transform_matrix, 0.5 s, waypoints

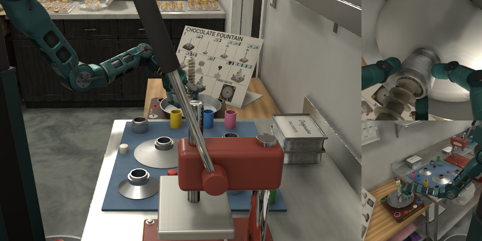R 394 467 877, 30 39 -87, -95 17 -25, 47, tips 0 -39 153, 19 11 151, -30 17 152. Base. Camera 916 -831 1458, -35 83 -43, 92 39 0
matrix: -0.046 -0.954 0.298 0.394 -0.906 0.165 0.389 0.467 -0.421 -0.252 -0.872 0.877; gripper: 0.047; thumb: 0.000 -0.039 0.153; index: 0.019 0.011 0.151; middle: -0.030 0.017 0.152
base: 0.000 0.000 0.000

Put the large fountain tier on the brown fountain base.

matrix: -0.053 -0.952 0.302 0.395 -0.905 0.174 0.389 0.466 -0.422 -0.252 -0.871 0.877; gripper: 0.066; thumb: 0.000 -0.045 0.152; index: 0.035 0.020 0.152; middle: -0.037 0.021 0.152
